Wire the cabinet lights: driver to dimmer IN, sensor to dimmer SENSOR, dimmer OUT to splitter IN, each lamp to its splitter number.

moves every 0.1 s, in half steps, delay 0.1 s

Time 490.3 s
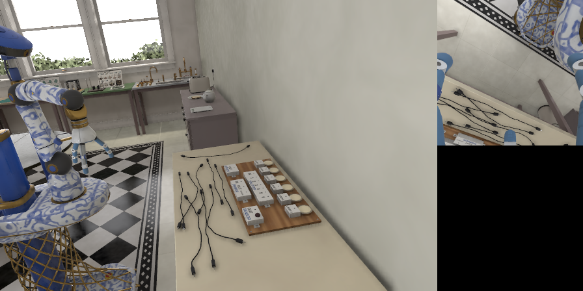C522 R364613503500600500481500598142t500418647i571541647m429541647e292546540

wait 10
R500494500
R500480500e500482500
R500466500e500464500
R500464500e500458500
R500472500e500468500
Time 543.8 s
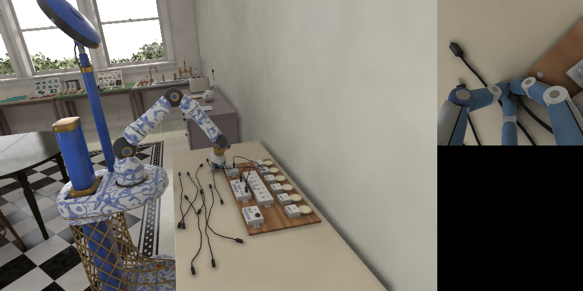C522 R480687621482582555526558423006t500490645i511502645m488505646e440573587

R500496500m515494492
R500486500
R500472500
R500464500t500506497i484497492
R500464500
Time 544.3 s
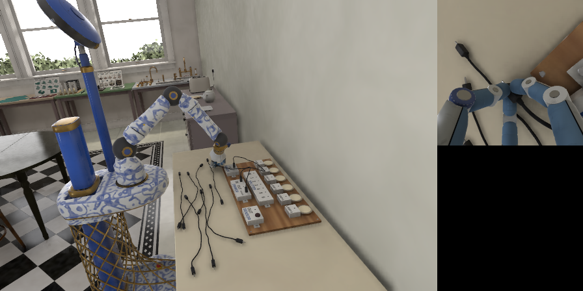C522 R480684621482582555526558423006t500491645i511502645m489506646e439571587

R500470500
R500484498
R500494498
hold
hold
R504482472
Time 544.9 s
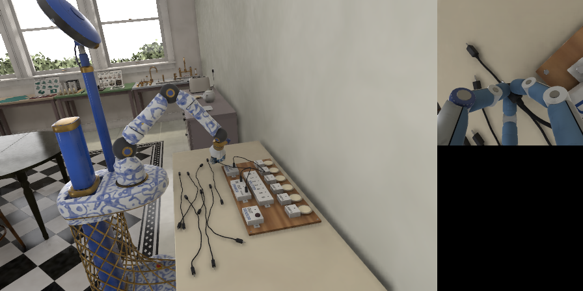C522 R480678621482582555526558423006t500491645i511502645m489506646e437568586

R511462441498496496500
R517442411495488488500t500505498i484498492m516495492
R520434397489482481500e472460470
R521432387484474473500
R521436385480466466500
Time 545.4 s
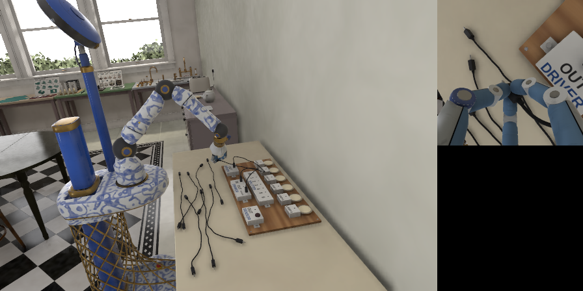C522 R484667604485585551536552423006t500492645i511503645m489507647e433561579

R523442383479464464500
R525446382479464464500t500504498
R529452376479464464500i484498492
R530460374479464464500m516494491
R530466374477464462500
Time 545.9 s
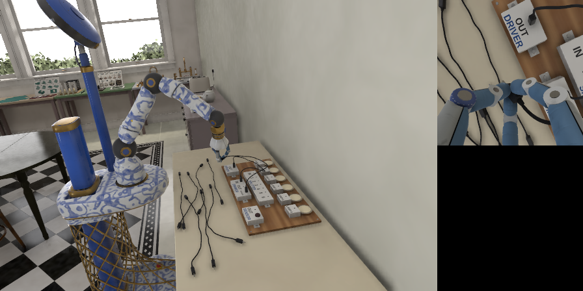C522 R491653572501594533572522434006t500492645i511503646m489507647e423551569

R529468376477464462500
R530468374479464462500
R530470374479464464500e493496461
R530470374479464464500e495498460
R530472374479464462500t500503498i483498492e500502452
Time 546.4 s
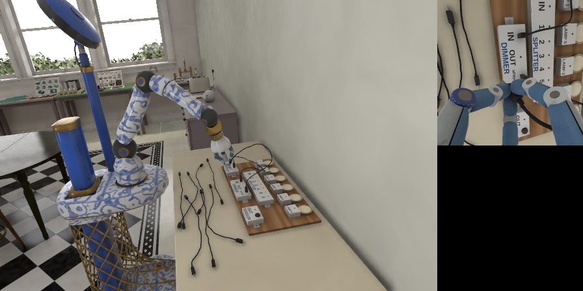C522 R500644538526595519591483461006t500492645i511503646m489507647e419548558

R531474376481466462500m517494491e504506446
R537478378481466462500e515514441
R554494398481466464500t500503499
R566522425482470469500
R557570462488480477500
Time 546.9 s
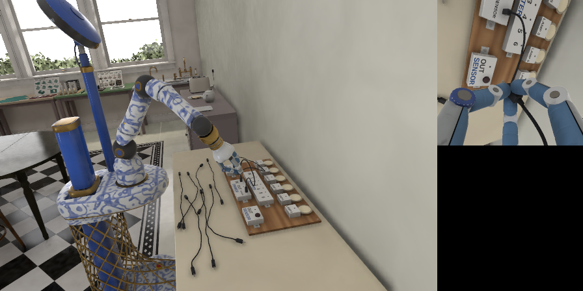C522 R511638506551584516586449496006t500492645i511503646m489507647e423551543

R537608491493490485500
R518618503
R506608504
R502590504t500502499
R502568504500500500500
